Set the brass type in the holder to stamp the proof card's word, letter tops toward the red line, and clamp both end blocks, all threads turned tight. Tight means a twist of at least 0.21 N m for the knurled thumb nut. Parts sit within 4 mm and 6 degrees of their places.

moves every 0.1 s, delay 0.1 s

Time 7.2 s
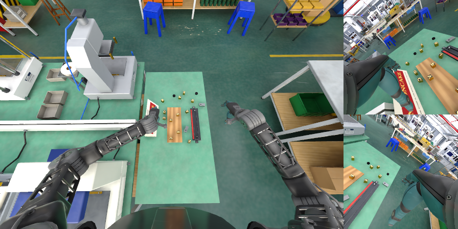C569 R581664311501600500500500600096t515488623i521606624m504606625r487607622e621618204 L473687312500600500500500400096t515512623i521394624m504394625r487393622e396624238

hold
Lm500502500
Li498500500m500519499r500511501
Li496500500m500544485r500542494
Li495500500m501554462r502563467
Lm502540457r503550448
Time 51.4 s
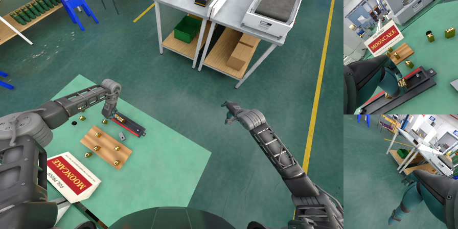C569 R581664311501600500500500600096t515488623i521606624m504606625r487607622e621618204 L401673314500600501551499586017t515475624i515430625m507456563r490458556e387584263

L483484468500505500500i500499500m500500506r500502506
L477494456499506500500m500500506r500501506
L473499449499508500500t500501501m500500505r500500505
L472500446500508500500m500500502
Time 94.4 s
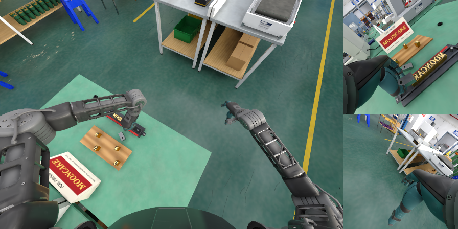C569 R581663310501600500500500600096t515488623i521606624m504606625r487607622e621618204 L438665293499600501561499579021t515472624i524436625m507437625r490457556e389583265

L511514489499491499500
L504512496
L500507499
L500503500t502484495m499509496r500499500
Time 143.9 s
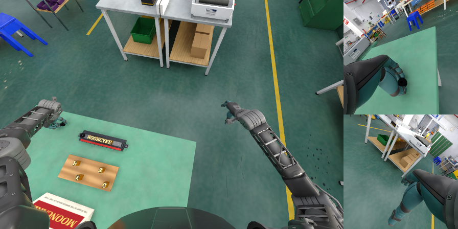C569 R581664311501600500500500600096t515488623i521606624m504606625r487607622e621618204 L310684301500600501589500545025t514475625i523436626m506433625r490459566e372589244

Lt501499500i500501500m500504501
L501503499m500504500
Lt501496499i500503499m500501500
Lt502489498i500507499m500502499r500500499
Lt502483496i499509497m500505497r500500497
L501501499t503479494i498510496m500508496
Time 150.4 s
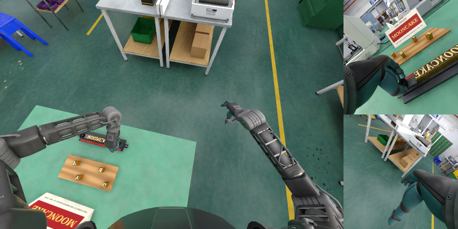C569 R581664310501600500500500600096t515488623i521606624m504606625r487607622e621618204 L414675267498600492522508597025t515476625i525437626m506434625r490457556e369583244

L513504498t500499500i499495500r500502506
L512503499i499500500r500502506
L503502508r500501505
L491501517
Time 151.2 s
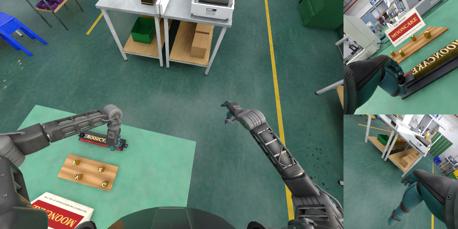C569 R581664310501600500500500600096t515488623i521606624m504606625r487607622e621618204 L413676270498600491522509597034t515476625i524429625m506425627r490460566e370584245

L507500479m500503499
L521500484i500499500m500501500
L527500497
L526502507t492494499
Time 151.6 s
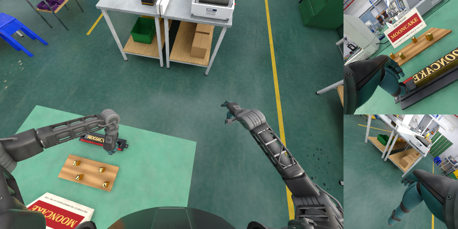C569 R581664311501600500500500600096t515488623i521606624m504606625r487607622e622618204 L413676264497600493521508597034t523481625i524432625m506431625r490460566e368583242

L512502515t492492498
L493500521t498497499
L478499516t500501500
L471499506t501501500e491491491
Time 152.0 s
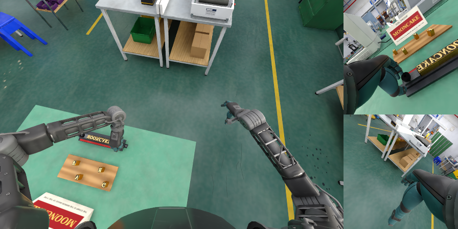C569 R581663310501600500500500600096t515488623i521606624m504606625r487607622e621618204 L418676269498600491522509597031t514474624i523426626m506431625r490460566e372585247

L477499494i500508499
L488499484
L507500480i500501500
L521501484i500499500
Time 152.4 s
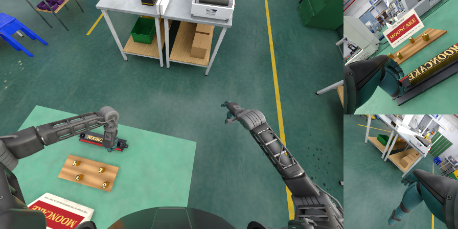C569 R581664311501600500500500600096t515488623i521606624m504606625r487607622e622618204 L410676267498600492522508597029t515475624i524432625m506431625r490460566e368582242

L527501497
L527501506t492495500
L512502515t493492499
L493500522t498498500
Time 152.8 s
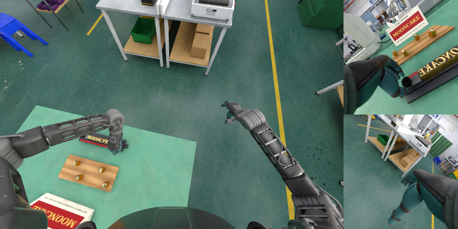C569 R581664310501600500500500600096t515488623i521606624m504606625r487607622e621618204 L418676265498600492522508597031t516477624i524431625m506431625r490460566e371585245

L478499516t501500500
L471500505i500506499
L476499494i500509499
L488499484i500503500
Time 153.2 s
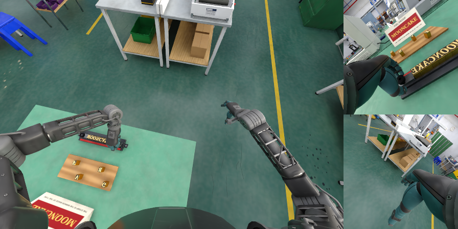C569 R581664310501600500500500600096t515488623i521606624m504606625r487607622e621618204 L413676270498600491522509597033t515475624i524429625m505426626r490460566e370584245

L507500479
L521501483i500499500
L527500497e509503513
L527501507
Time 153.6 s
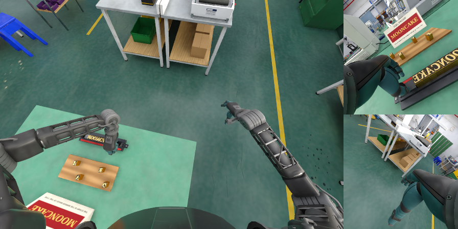C569 R581664311501600500500500600096t515488623i521606624m504606625r487607622e622618204 L413676264497600493521508597034t523480625i524431625m506431625r490460566e368583241

L512502516t491491499
L493501521t497497499
L478499516t500499500
L472499506t501501500
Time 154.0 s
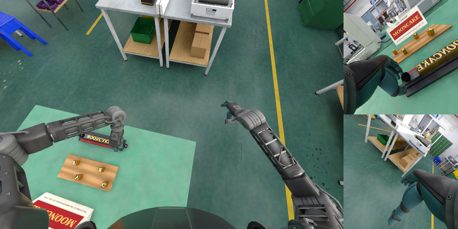C569 R581664310501600500500500600096t515488623i521606624m504606625r487607622e621618204 L418677269498600491522509597031t514475624i524425626m506431625r490460566e372585247

L477499494i500508499
L488499484i500503500
L507500480i500501500
L521500484i500499500
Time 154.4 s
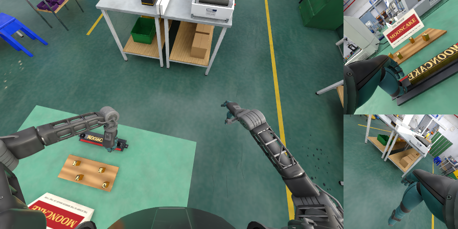C569 R581664311501600500500500600096t515488623i521606624m504606625r487607622e622618204 L410676267498600492522508597029t515475624i524432625m506431625r490460566e368583242

L527500497
L527502507
L512502515t492492499
L493500521t498497500
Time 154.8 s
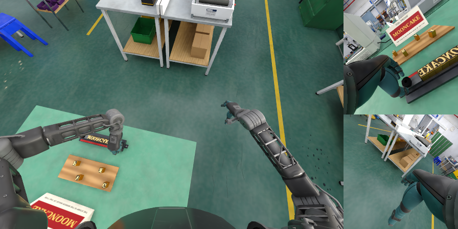C569 R581664310501600500500500600096t515488623i521606624m504606625r487607622e621618204 L418677265498600492522508597032t516478625i524431625m506431625r490460566e371585245

L478499515t501500500
L472499506i500506499
L477499494i499508499
L488499484i500503500
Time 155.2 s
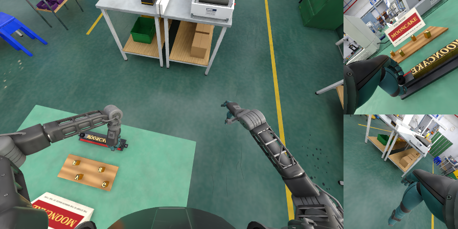C569 R581664310501600500500500600096t515488623i521606624m504606625r487607622e621618204 L412677269498600491522509597033t515475624i524429625m506426626r490460566e370584245

L507500480i500500501e496497495
L521500484i500499500
L527500497t497498500
L527502505t492494499
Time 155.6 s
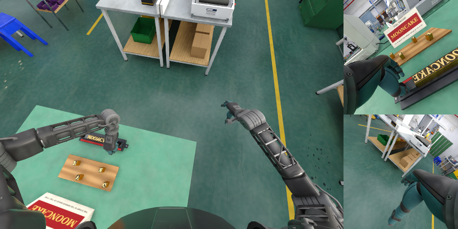C569 R581664311501600500500500600096t515488623i521606624m504606625r487607622e622618204 L413676264497600493521508597035t522481625i524431626m506431625r490460566e368583242

L517502505t492492499
L505500505t498497499
Lt501500500
hold
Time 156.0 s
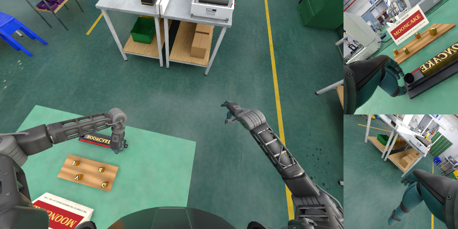C569 R581663311501600500500500600096t515488623i521606624m504606625r487607622e621618204 L420677266498600492522508597029t513475624i524431625m506431625r490460566e372585247

hold
hold
L494500510
L488500518
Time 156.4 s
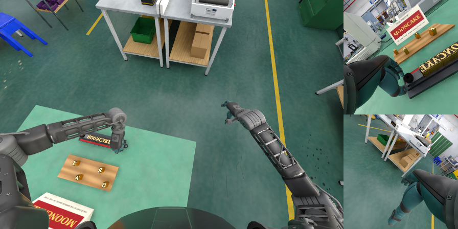C569 R581663310501600500500500600096t515488623i521606624m504606625r487607622e621618204 L420677266498600492522508597029t515475624i524431625m506431625r490460566e372585247

L480499515
L472499506
L476499494i500510499
L488499484
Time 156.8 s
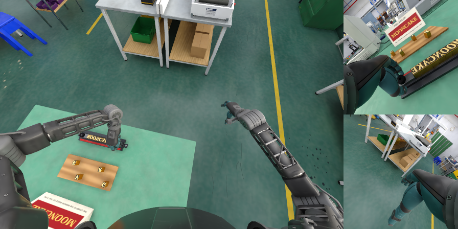C569 R581663310501600500500500600096t515488623i521606624m504606625r487607622e621618204 L413676270498600491521509597033t515475624i524428625m505425627r490460566e370584245

L508500480i500501500
L521501484i500498500
L527500497
L526501507t492495499
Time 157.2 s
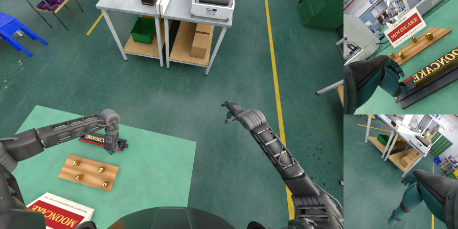C569 R581664311501600500500500600096t515488623i521606624m504606625r487607622e622618204 L413676264497600493521508597034t522480625i524432625m506431625r490460566e368583242

L512502515t492492499
L493501521t498498500e505496509
L478499515t501500500
L471499506i500506499
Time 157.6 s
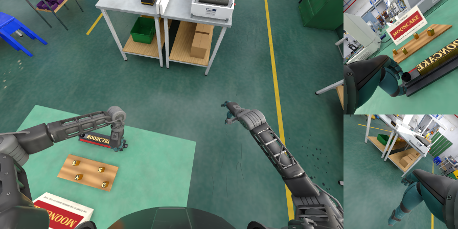C569 R581663310501600500500500600096t515488623i521606624m504606625r487607622e621618204 L418677269498600491522509597031t513475624i523425626m506431625r490460566e372585248

L477499494i500509499
L488499485
L507500480i500501500
L521501483i500499500
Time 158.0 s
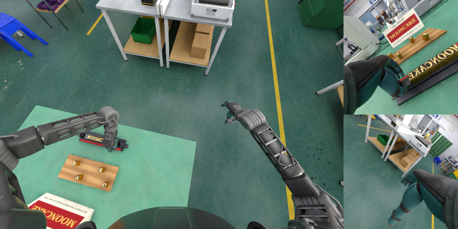C569 R581663311501600500500500600096t515488623i521606624m504606625r487607622e622618204 L410676267498600492522508597029t515475624i524432625m506431625r490460566e368582242

L527500497
L526501507t492495499
L511502515t492492499
L493501521t498498500
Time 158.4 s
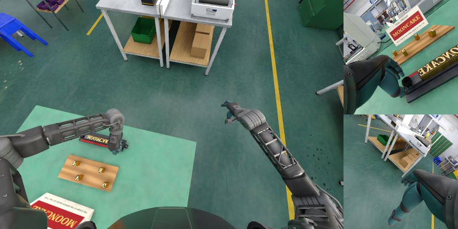C569 R581663310501600500500500600096t515488623i521606624m504606625r487607622e621618204 L418676265498600492522508597031t516477624i524431625m506431625r490460566e371584246

L479499516
L472499506t502501500
L477499494i500509499
L488499484
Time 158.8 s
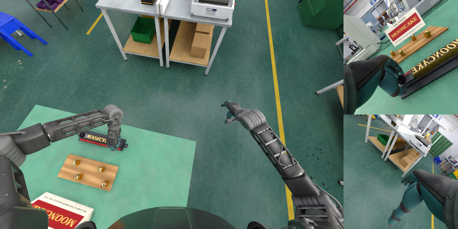C569 R581663310501600500500500600096t515488623i521606624m504606625r487607622e621618204 L413677270498600491521509597033t514475624i524429625m505426627r490460566e370584246

L507500480i500501500
L521501484i500499501
L527500497t497498500
L526501507t492494500i500499500
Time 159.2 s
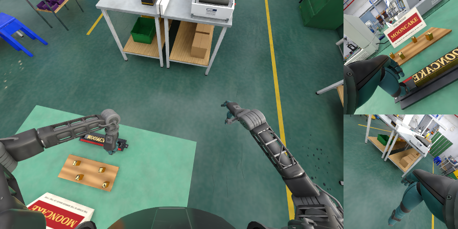C569 R581664311501600500500500600096t515488623i521606624m504606625r487607622e622618204 L413676264497600493521508597034t522481625i524432625m506431625r490460566e368583242

L511502515t493492499
L493500522t498498500e506496510
L478499516t501500500e498493500
L472499506i500506499
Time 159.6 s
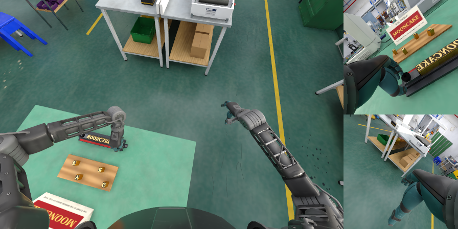C569 R581663310501600500500500600096t515488623i521606624m504606625r487607622e621618204 L418677269498600491522509597032t514475624i524425626m506431625r490460566e372585248

L477499494i500509499
L488499484
L507500480i500501500
L521501484i500499500
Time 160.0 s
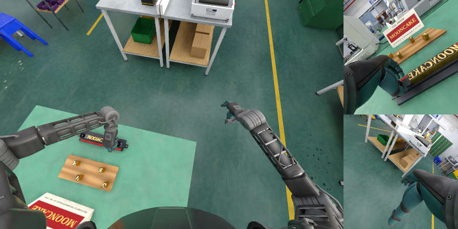C569 R581664311501600500500500600096t515488623i521606624m504606625r487607622e621618204 L410677267498600492522508597029t515475625i524432625m506431625r490460566e368583242

L527501497
L526501506t492495499
L511501515t492492498
L493500522t498498499
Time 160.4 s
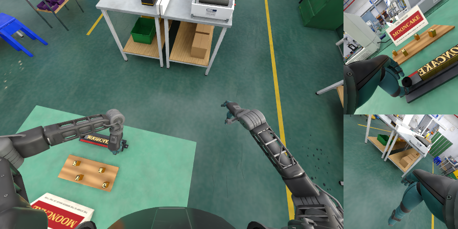C569 R581664310501600500500500600096t515488623i521606624m504606625r487607622e621618204 L419677265498600492522508597031t516477625i524431625m506431625r490460566e371585246

L479500516
L472500506t501501501
L476499494i499509499
L488499484
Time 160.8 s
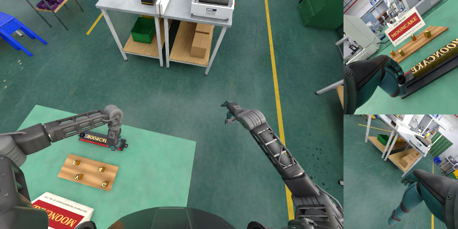C569 R581664310501600500500500600096t515488623i521606624m504606625r487607622e621618204 L413677270498600491521509597033t514475624i524429625m505426627r490460566e370584245

L507500479t501500500i500501500
L521501483i500499500
L527501497
L528501506t492494499e513504518
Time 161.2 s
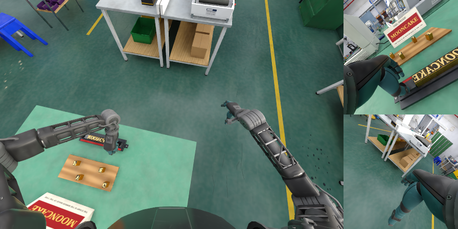C569 R581664311501600500500500600096t515488623i521606624m504606625r487607622e622618204 L413677264497600493521508597034t523481625i524432625m506431625r490460566e368584242

L518501505t491492498
L505500505t498498499
hold
Lt501501501
